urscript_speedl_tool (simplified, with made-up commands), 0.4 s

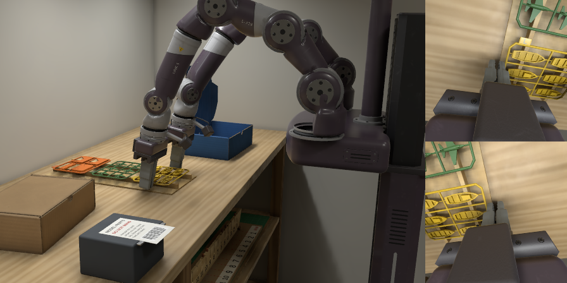R -100 419 1432, -15 99 6, 35 0 94, 7. L -166 420 1261, -15 99 5, 35 0 94, 7. Base. Camera 447, 0 23 97, 100 -2 0

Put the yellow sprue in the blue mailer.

right: speedl(in_tool([-0.001, -0.011, 0.000, -0.01, 0.01, 0.00]), a=5)
right: rq_move(231)
left: speedl(in_tool([0.000, 0.011, -0.001, 0.00, 0.00, 0.00]), a=5)
left: rq_move(232)
set_base([0.000, 0.000, 0.000])
